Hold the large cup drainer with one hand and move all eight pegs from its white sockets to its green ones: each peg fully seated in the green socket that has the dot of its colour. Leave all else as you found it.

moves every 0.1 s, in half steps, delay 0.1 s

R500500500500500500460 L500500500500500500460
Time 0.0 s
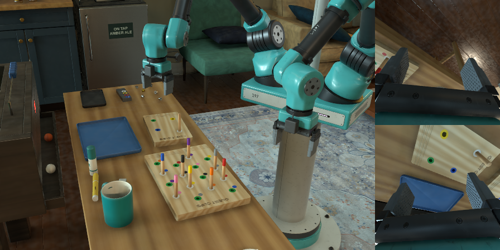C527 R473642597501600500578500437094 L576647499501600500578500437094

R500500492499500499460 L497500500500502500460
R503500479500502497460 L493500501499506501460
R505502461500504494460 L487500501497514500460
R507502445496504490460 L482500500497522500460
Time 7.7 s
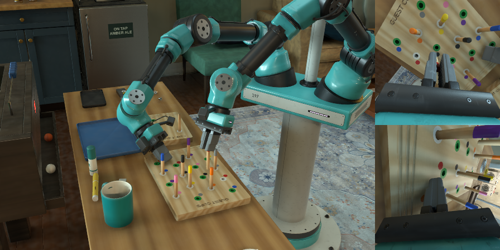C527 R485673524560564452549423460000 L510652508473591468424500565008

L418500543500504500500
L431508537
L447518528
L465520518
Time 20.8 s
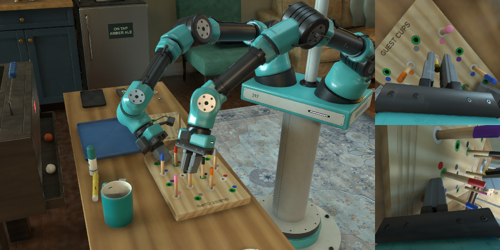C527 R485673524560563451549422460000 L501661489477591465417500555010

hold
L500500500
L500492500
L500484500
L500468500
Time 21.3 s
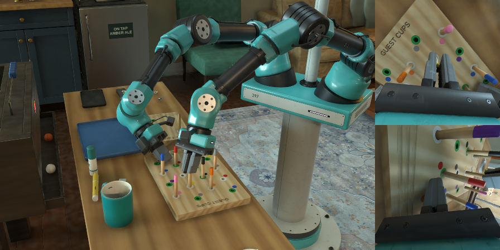C527 R485673524561563451548422460000 L501661489477591465417500555008

L500458500
L500470500
hold
hold
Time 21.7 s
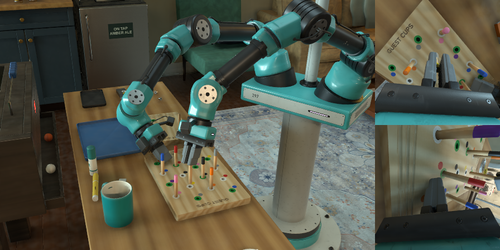C527 R485673524561563451548422460000 L502654489477591465417500555008

hold
hold
hold
L497502500
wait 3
R500520500 L501492513
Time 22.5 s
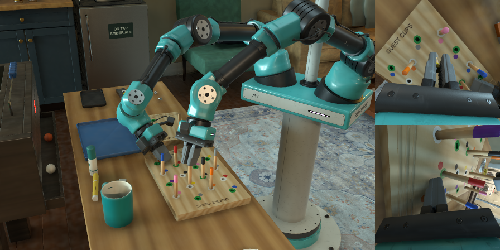C527 R485673524561563451548422460000 L501655489477591465417500555008

R500512500 L505484530500502500500
L511484552500504500500
L516492566501506499500
R500510500 L521498578501508499500
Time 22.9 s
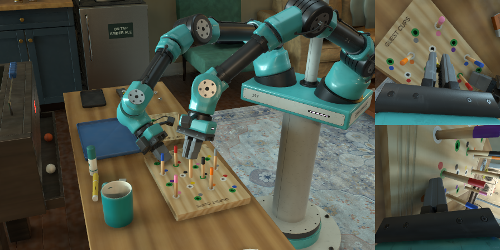C527 R485673524560563452549423460000 L502652496476591465418501557008

L528500585500510500500
L536502586500508500500
L541504582503508500500
L537510569503506500500
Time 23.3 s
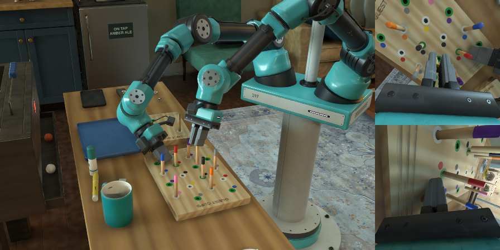C527 R485673524560564452549423460000 L508652514474591466421501562008

L532518551500504500500
L522522534
L513520518
L505512509
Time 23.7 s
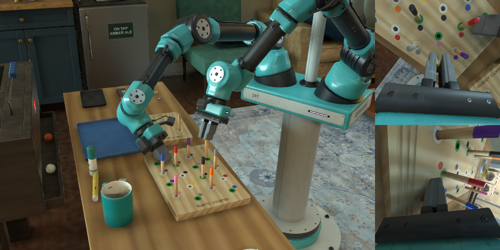C527 R485673524560564452549423460000 L515655526473591467423501564008

hold
hold
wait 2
L500502500
L500504500
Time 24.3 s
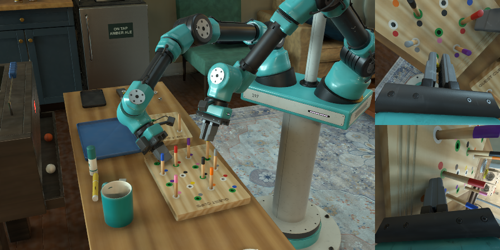C527 R485673524560564452549423460000 L515656527473591467423500564008

L500510500
L499516501
L499512501
L500506500
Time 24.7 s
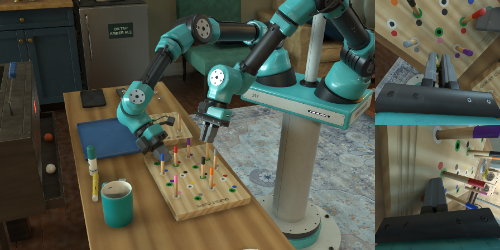C527 R485673524560564452549423460000 L515658527473591467423501564008

hold
hold
L500512500
L500520500
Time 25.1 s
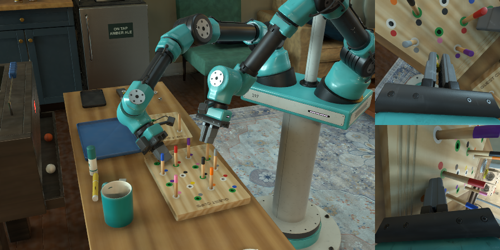C527 R485673524560564452549423460000 L515658527473591467423500564008

L500524500
L500524500
L500522500
hold
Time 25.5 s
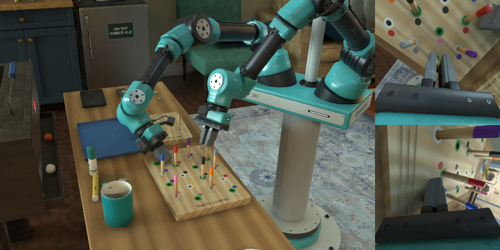C527 R485673524560564452549423460000 L515661527473590467423501564008

hold
L500508500
L500502500
L500500500
hold
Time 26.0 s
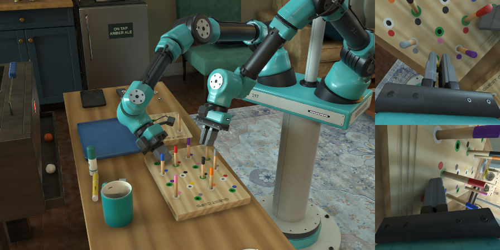C527 R485673524560564452549423460000 L515661527473591467423501564008

hold
L500500500501502499519
hold
L500500500500500500500
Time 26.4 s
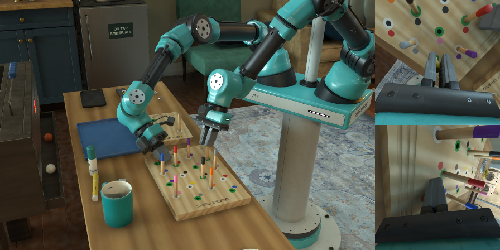C527 R485673524560564452549423460000 L515661527473591468424501565014

hold
hold
hold
L500488500
L500468500
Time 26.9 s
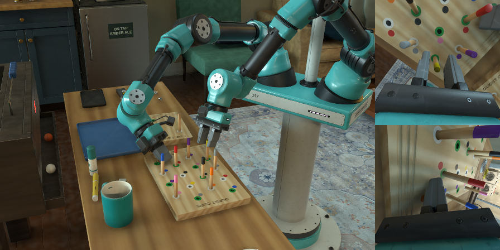C527 R485673524560564452549423460000 L515661527473591468424501565027

L510454494500498500500
L529450482500496500500
L535464461500492500500
L521488433500490500500
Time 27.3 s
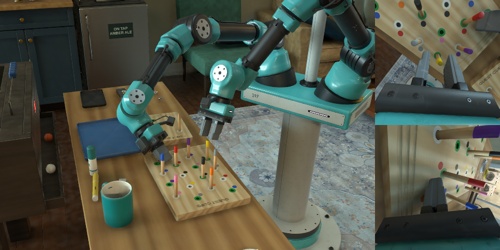C527 R485673524560564452549423460000 L518652525473591467423500564027

L507518432501490499500
L498544456
L495550483500498500500
L498542494
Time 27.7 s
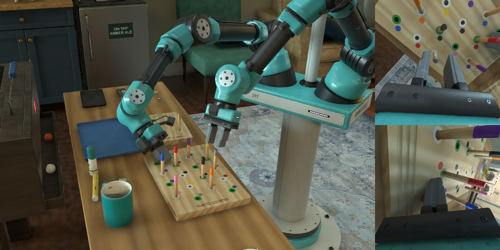C527 R485673524560564452549423460000 L521655514476591466419500559027

L499526501
hold
hold
hold
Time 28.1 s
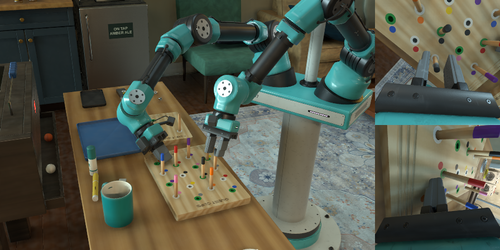C527 R485673524560564452549423460000 L521661513476591466419500558027

hold
hold
hold
hold
L500500500500500500472
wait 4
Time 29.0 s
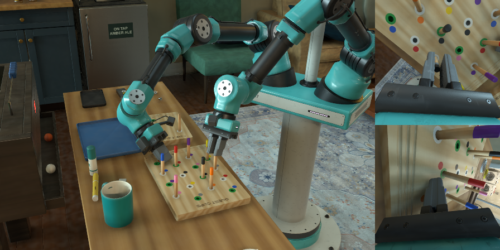C527 R485673524560564452549423460000 L521661513476591466419500558010

hold
R500516500 L500496500
R500526500 L500488500
R500530500 L500476500
L500462500
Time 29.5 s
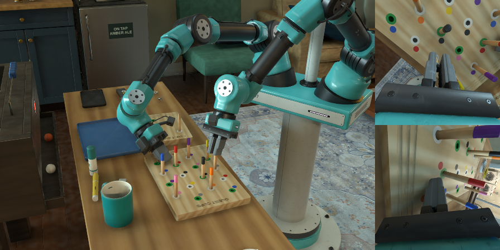C527 R485673524560563452549423460000 L521660513476591466419500558008

R500532500 L500464500
hold
hold
L500502500
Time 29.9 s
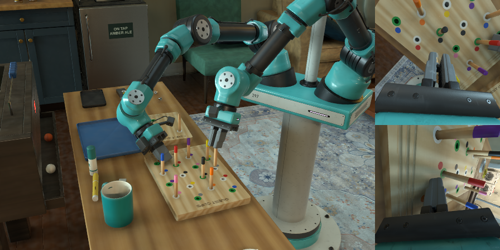C527 R485673524561563451548422460000 L521654513476591466419500558008

hold
R500526500 L498496491
R500516500 L496488477
R500512500 L493484458
L485488441
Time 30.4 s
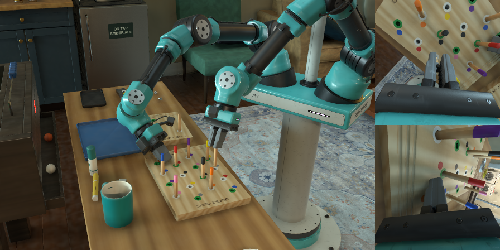C527 R485673524561563451549422460000 L520653510476591466419500558008

R500510500 L472496429500502500500
L456500424499504499500
L449498422
L450500419500502500500
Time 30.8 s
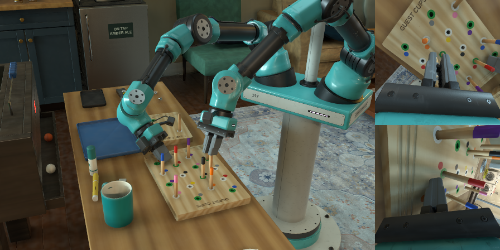C527 R485673524560564452549423460000 L515652497475591467420500560008

L462504424499502501500
L476514433499502501500
L487518450
L495520467
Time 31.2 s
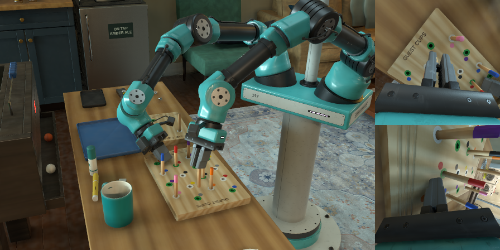C527 R485673524560564452549423460000 L507653481475591467421500561008

L498514483
L499508493
hold
hold
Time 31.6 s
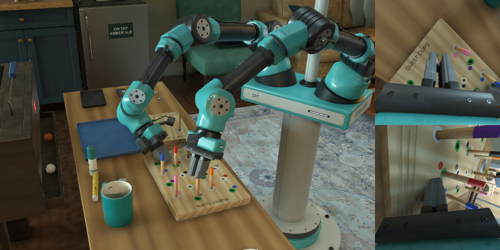C527 R485673524560564452549423460000 L506656476475591467421500561008

L501502499
L500506497
L500512497
L500518500
L500512500
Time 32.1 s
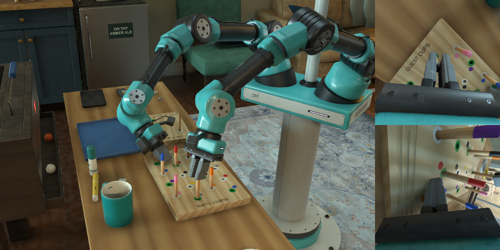C527 R485673524560564452549423460000 L507658475475591467421500561008

hold
hold
L500512500
L500520500
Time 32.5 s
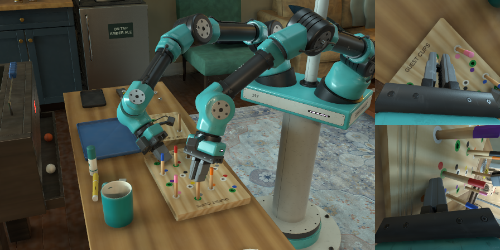C527 R485673524560564452549423460000 L507659476475591467421500561008

L500526500
L500526500
hold
L500516500501500499500
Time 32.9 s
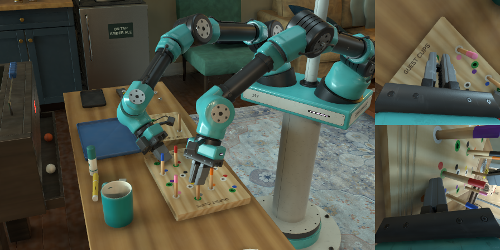C527 R485673524560564452549423460000 L507661476474591466421500561008

hold
hold
L500508500
L500500500
L500498500
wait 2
L500498500500500500519
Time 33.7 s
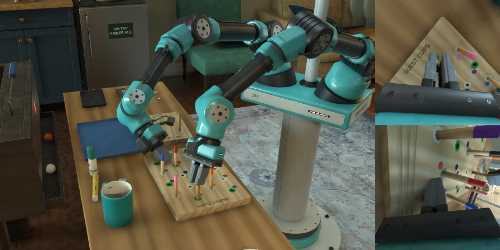C527 R485673524560564452549423460000 L507661475475591467421500561008

hold
hold
hold
L500500500
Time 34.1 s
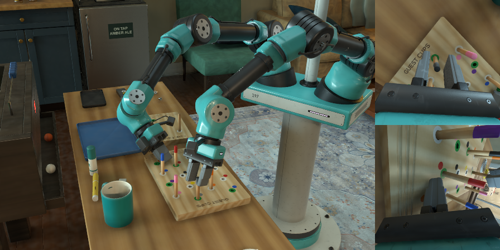C527 R485673524560564452549423460000 L507661475475591467421500561027

hold
L500490500
L500472500
L490458501500502500500
L473452505500504500500
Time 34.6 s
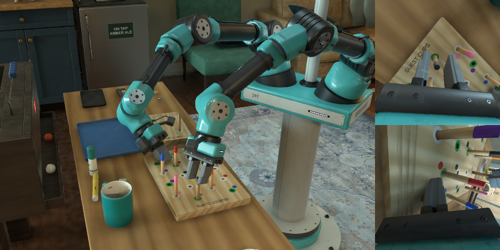C527 R485673524560564452549423460000 L506657475475591467421500561027

L448466511500506500500
L428492513500506500500
L437524510500506500500
L461544508
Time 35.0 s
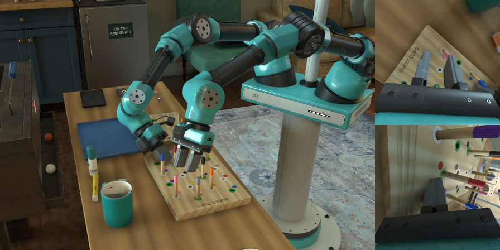C527 R485673524560564452549423460000 L495652477473591468423500564027

L486546502
L494536500
L499522499
hold
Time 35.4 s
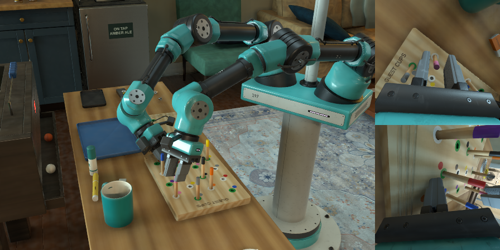C527 R485673524560564452549423460000 L492660478473591468424500565027

hold
L500500500
hold
R500518500 L500500500500500500492
R500528500
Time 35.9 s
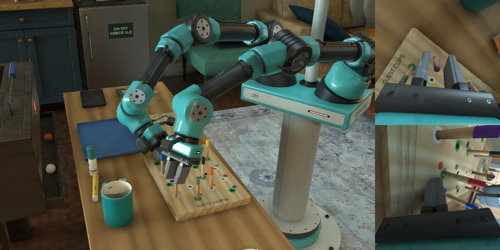C527 R485673524560564452549423460000 L492661478473591468424500565027

R500534500 L500502497500500500473
hold
L499502499
hold
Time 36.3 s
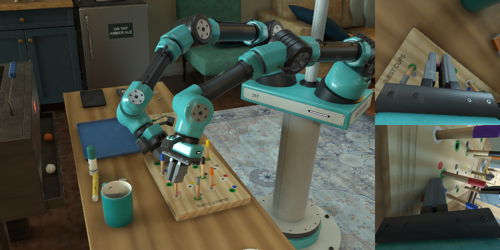C527 R485673524561563451548422460000 L492661478473591468424500565008

L500498500
L500490500
L499478499
L499462499
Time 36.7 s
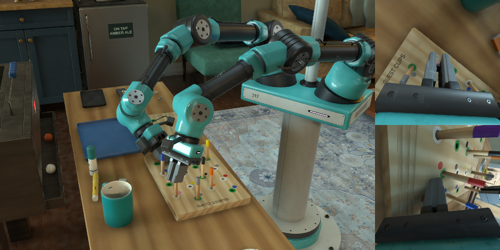C527 R485673524561562451548422460000 L492661478473591468424500565008

L500460500
L500482500
hold
hold
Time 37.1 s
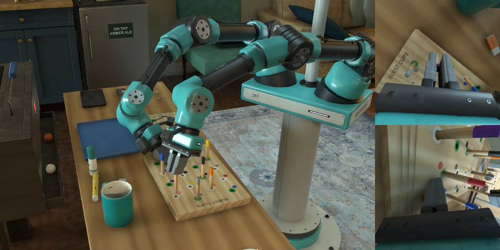C527 R485673524561562451548422460000 L492654478473591468424500565008

hold
hold
L499504499
hold
hold
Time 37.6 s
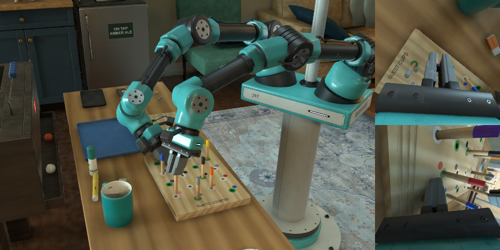C527 R485673524561562451548422460000 L492655478473591468424500565008

hold
R500522500 L504492510
R500514500 L510484526
R500512500 L518482548
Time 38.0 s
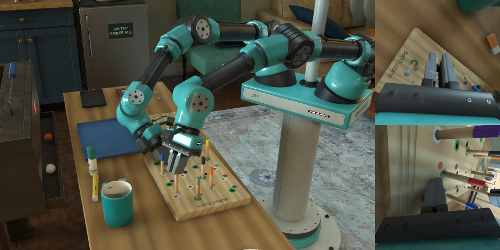C527 R485673524561563451548422460000 L492654479473591468424500565008

L526492565500498500500
L532496578
L535500584501498499500
L536502586501496499500
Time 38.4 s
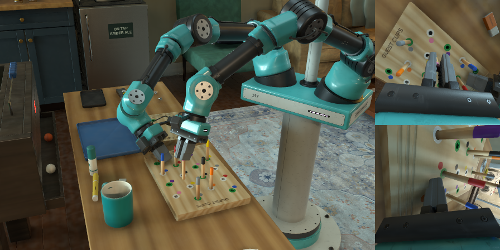C527 R485673524560563452549423460000 L498652494473590467423501564008

L532504584
L528510571
L524518557
L515522538
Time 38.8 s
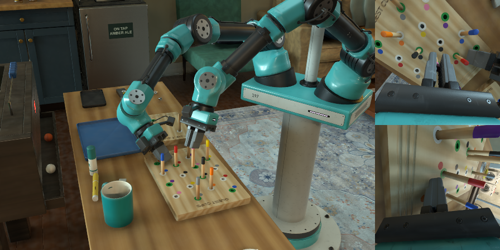C527 R485673524560564452549423460000 L504653511474591467422501563008

L507520520
L502512509
hold
hold
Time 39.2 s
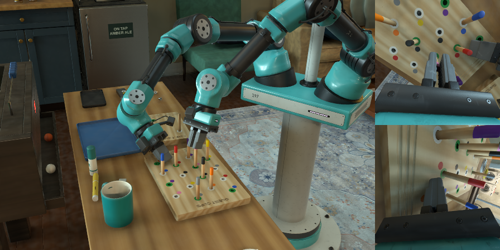C527 R485673524560564452549423460000 L506656515474591467422500563008

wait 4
L500498497
hold
L500500500
hold
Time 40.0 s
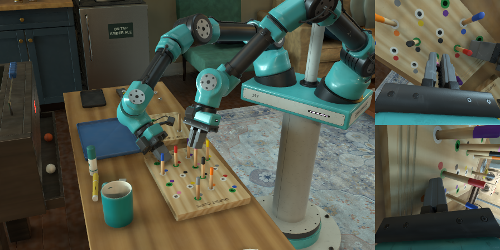C527 R485673524560564452549423460000 L506656515474591467422500563008

hold
L499502501500498500500
L499504501
L499512501
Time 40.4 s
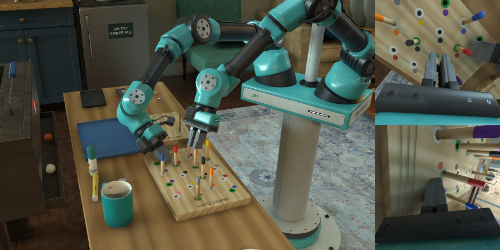C527 R485673524560564452549423460000 L506656515474591467422500562008

L500516500
L500512500
L500506500
hold
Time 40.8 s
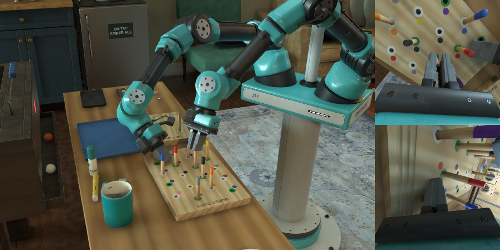C527 R485673524560564452549423460000 L506658515474591467422500562008

hold
L500512500
L500520500
L500526500
L500526500
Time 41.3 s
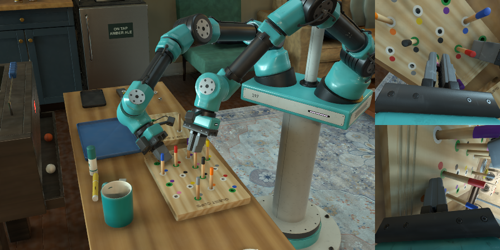C527 R485673524560564452549423460000 L506660516474591467422501562008

L500524500
hold
hold
L500508500
L500500500
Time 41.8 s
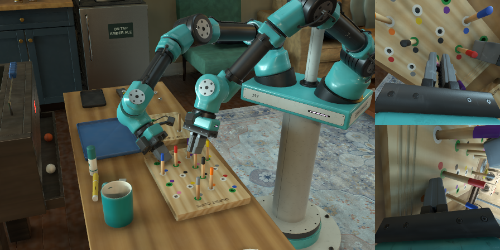C527 R485673524560564452549423460000 L506661516474591466422501562008

hold
L500498500
hold
hold
L501498501500500500520
